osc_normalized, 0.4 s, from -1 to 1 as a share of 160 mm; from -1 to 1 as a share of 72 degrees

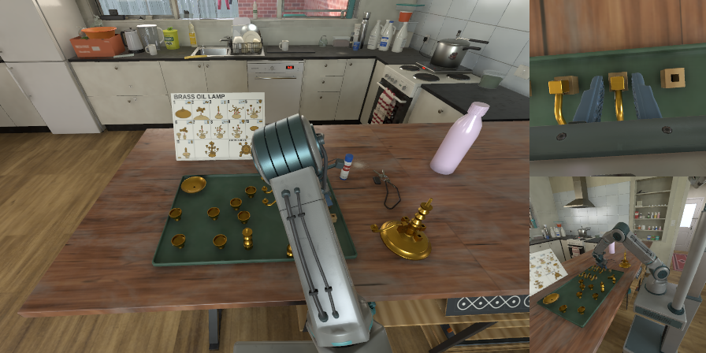R 594 -83 937, 3 -48 -88, -100 -4 -1, 30. Base. Camera 8 150 1542, 76 0 -65, -1 -100 0

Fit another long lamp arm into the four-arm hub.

[0.001, 0.002, 0.043, 0.000, 0.000, 0.000, 1.00, 0.000, 0.000, 0.000]
